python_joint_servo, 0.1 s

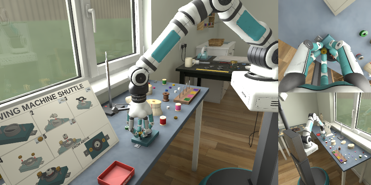R joints -26 44 92 0 44 147, 586 255 52, 0 -1 -100, -51 -86 0, 25, tips 0 -21 147, 20 -6 147, 17 12 146, -13 14 146, -20 -7 146. Torso joints 637. Base. Camera 432 965 506, 20 -92 -35, -98 -20 -3
arm.servo_j([-0.452, 0.772, 1.604, -0.008, 0.765, 2.561])
arm.gripper.move(0.025)
arm.move_thumb(0.000, -0.021, 0.147)
arm.move_index(0.020, -0.006, 0.147)
arm.move_middle(0.017, 0.012, 0.146)
arm.move_ring(-0.013, 0.014, 0.146)
arm.move_little(-0.020, -0.007, 0.146)
torso.move(0.637)
base.move(0.000, 0.000, 0.000)

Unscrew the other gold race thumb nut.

arm.servo_j([-0.453, 0.772, 1.609, -0.007, 0.763, 2.558])
arm.gripper.move(0.026)
arm.move_thumb(0.000, -0.022, 0.147)
arm.move_middle(0.013, 0.015, 0.146)
arm.move_ring(-0.016, 0.017, 0.148)
arm.move_little(-0.020, -0.006, 0.147)
base.move(0.000, 0.000, 0.001)
